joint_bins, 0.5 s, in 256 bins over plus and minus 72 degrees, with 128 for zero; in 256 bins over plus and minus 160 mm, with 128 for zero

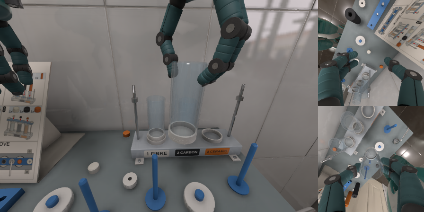R joints 96 46 -61 111 -80 99 47, 375 -57 1059, 1 1 -100, -77 -64 -1, 44, tips 0 -30 145, 12 30 147, -12 31 147. L joints 95 74 -73 116 -76 89 91, 399 222 1042, 0 0 -100, 88 48 0, 61, tips 0 40 145, 12 -39 147, -12 -38 146. Torso joints 484. Base. Camera 201 -4 1076, 92 -4 -39, -5 -100 0

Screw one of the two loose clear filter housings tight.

112 146 126 116 117 123 92 59 128 128 128 128 128 128 128 128 128 141 87 121 95 128 128 184 124 128 128 128 128 128 128 128 128 128 128 128 128 128
